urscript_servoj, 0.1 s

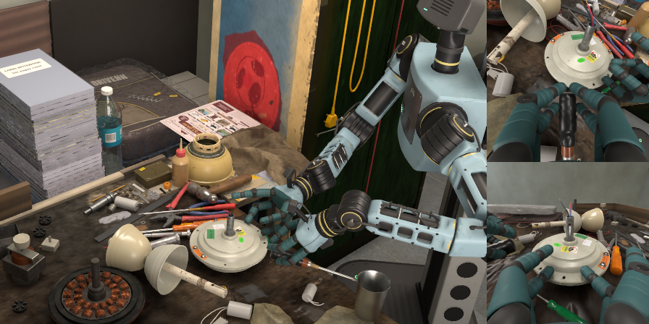R joints 32 -9 -69 78 -29 -31 146, 487 271 78, 70 69 -18, 71 -71 0, 98, tips 19 -28 131, 19 86 120, -19 28 131, -19 -30 131. L joints 122 118 -128 128 77 -48 92, 434 392 92, 66 -22 -72, -22 -97 10, 3, tips 19 10 131, 19 -10 132, -19 -20 135, -19 20 135. Torso joints 494. Camera 524 1727 1172, 0 -84 -54, -100 -5 7
servoj([0.5555, -0.1582, -1.2050, 1.3661, -0.5029, -0.5482, 2.5477]) # right
rq_move(32) # right
set_thumb([0.019, -0.028, 0.131]) # right
set_index([0.019, 0.086, 0.120]) # right
set_middle([-0.019, 0.028, 0.131]) # right
set_ring([-0.019, -0.030, 0.131]) # right
servoj([2.1324, 2.0652, -2.2308, 2.2338, 1.3478, -0.8442, 1.6110]) # left
rq_move(248) # left
set_thumb([0.019, 0.010, 0.131]) # left
set_index([0.019, -0.010, 0.132]) # left
set_middle([-0.019, -0.020, 0.135]) # left
set_ring([-0.019, 0.020, 0.135]) # left
set_torso([0.494])

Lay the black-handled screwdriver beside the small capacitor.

servoj([0.5553, -0.1585, -1.2053, 1.3665, -0.5044, -0.5490, 2.5473]) # right
set_middle([-0.019, 0.027, 0.131]) # right
set_ring([-0.019, -0.031, 0.132]) # right
servoj([2.0799, 2.0554, -2.2376, 2.2275, 1.3334, -0.7795, 1.6133]) # left
rq_move(247) # left
set_index([0.019, -0.009, 0.132]) # left
set_middle([-0.019, -0.008, 0.132]) # left
set_ring([-0.019, 0.007, 0.132]) # left
